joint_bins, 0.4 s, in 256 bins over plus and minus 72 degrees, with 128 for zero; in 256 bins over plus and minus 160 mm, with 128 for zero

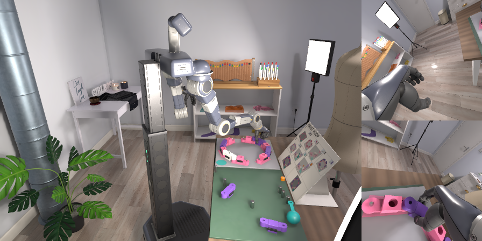R joints -17 33 0 48 -1 -44 2, 612 -36 51, 0 0 -100, 97 26 0, 30, tips 15 21 124, 24 66 125, 9 67 125, -10 43 56, -22 42 51. L joints 33 13 39 109 27 -103 -59, 303 471 212, 0 0 -100, -100 -8 0, 49, tips 15 -15 124, 21 -79 125, 4 -79 125, -12 -79 122, -28 -81 109. Torso joints 693. Base. Camera -400 -1278 849, 31 87 -38, 94 -35 -4

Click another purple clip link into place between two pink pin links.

128 128 128 126 128 129 128 97 125 94 140 131 146 134 130 144 135 128 128 128 128 128 128 128 128 128 128 128 128 128 130 128 128 128 128 128 128 128 128 128 128 128 128 128 128 128 128 128 128 128
